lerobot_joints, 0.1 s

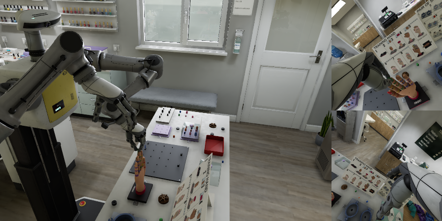R joints 71 75 -25 117 -99 102 -128, 515 -260 573, 0 0 -100, 100 0 0, 104, tips 9 -10 133, 25 112 135, 7 113 135, -11 113 131. L joints 84 31 -101 134 36 -96 129, 489 -21 270, 6 0 -100, -100 -3 -6, 0, tips 17 -41 134, 18 -59 135, 7 -49 68, -11 -46 60. Torso joints 879. Base. Camera 811 -812 951, -20 85 -49, 97 24 1
{"right_j1.pos": 70.5, "right_j2.pos": 75.1, "right_j3.pos": -25.3, "right_j4.pos": 116.6, "right_j5.pos": -99.5, "right_j6.pos": 102.1, "right_j7.pos": -127.8, "right_grip.pos": 100, "right_thumb_x.pos": 8.8, "right_thumb_y.pos": -10.0, "right_thumb_z.pos": 133.1, "right_index_x.pos": 24.9, "right_index_y.pos": 112.2, "right_index_z.pos": 134.9, "right_middle_x.pos": 6.5, "right_middle_y.pos": 112.7, "right_middle_z.pos": 135.3, "right_ring_x.pos": -11.4, "right_ring_y.pos": 113.1, "right_ring_z.pos": 131.3, "left_j1.pos": 84.3, "left_j2.pos": 31.2, "left_j3.pos": -100.8, "left_j4.pos": 134.4, "left_j5.pos": 35.5, "left_j6.pos": -96.0, "left_j7.pos": 129.1, "left_grip.pos": 0, "left_thumb_x.pos": 17.1, "left_thumb_y.pos": -41.4, "left_thumb_z.pos": 133.5, "left_index_x.pos": 17.7, "left_index_y.pos": -59.4, "left_index_z.pos": 135.0, "left_middle_x.pos": 7.3, "left_middle_y.pos": -48.7, "left_middle_z.pos": 68.1, "left_ring_x.pos": -10.8, "left_ring_y.pos": -46.4, "left_ring_z.pos": 59.9, "t1.pos": 879.3, "forward.pos": 0.0, "left.pos": 0.0, "turn_left.pos": 0.0}

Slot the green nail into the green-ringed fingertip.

{"right_j1.pos": 70.1, "right_j2.pos": 75.1, "right_j3.pos": -25.3, "right_j4.pos": 116.9, "right_j5.pos": -99.6, "right_j6.pos": 101.8, "right_j7.pos": -127.6, "right_grip.pos": 100, "right_thumb_x.pos": 8.8, "right_thumb_y.pos": -9.9, "right_thumb_z.pos": 133.1, "right_index_x.pos": 24.9, "right_index_y.pos": 112.2, "right_index_z.pos": 134.9, "right_middle_x.pos": 6.5, "right_middle_y.pos": 112.7, "right_middle_z.pos": 135.4, "right_ring_x.pos": -11.4, "right_ring_y.pos": 113.1, "right_ring_z.pos": 131.4, "left_j1.pos": 84.4, "left_j2.pos": 31.1, "left_j3.pos": -101.2, "left_j4.pos": 134.2, "left_j5.pos": 35.3, "left_j6.pos": -95.8, "left_j7.pos": 129.3, "left_grip.pos": 5, "left_thumb_x.pos": 16.1, "left_thumb_y.pos": -34.4, "left_thumb_z.pos": 133.5, "left_index_x.pos": 16.7, "left_index_y.pos": -65.7, "left_index_z.pos": 134.8, "left_middle_x.pos": 7.3, "left_middle_y.pos": -46.7, "left_middle_z.pos": 73.1, "left_ring_x.pos": -10.8, "left_ring_y.pos": -45.4, "left_ring_z.pos": 65.9, "t1.pos": 882.4, "forward.pos": 0.0, "left.pos": -0.1, "turn_left.pos": 0.0}
